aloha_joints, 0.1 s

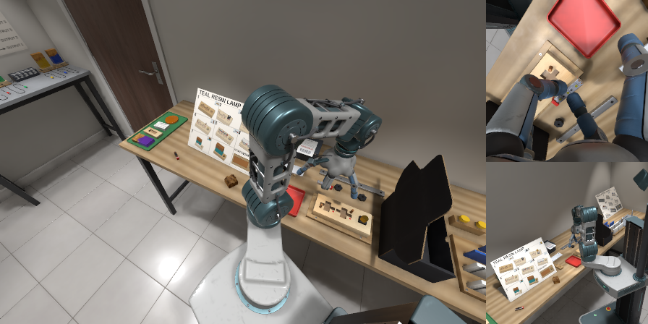R joints 42 60 -10 127 -1 64 -31, 138 -366 147, 1 0 -100, 35 -94 0, 7, tips 0 -13 157, 97 0 155, 0 13 157, -97 0 156. Torso joints 588. Base. Camera 3 115 699, 53 -41 -74, -61 -79 0
[0.724, 1.040, -0.178, 2.210, -0.022, 1.115, -0.536, 0.04, 0.000, -0.013, 0.157, 0.097, 0.000, 0.155, 0.000, 0.013, 0.157, -0.097, 0.000, 0.156, 0.588, 0.000, 0.000, 0.000]

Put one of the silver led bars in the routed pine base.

[0.849, 1.051, -0.094, 2.211, 0.004, 1.026, -0.731, 0.00, 0.000, -0.003, 0.151, 0.097, 0.000, 0.155, 0.000, -0.003, 0.148, -0.097, 0.000, 0.156, 0.588, 0.000, 0.000, 0.000]
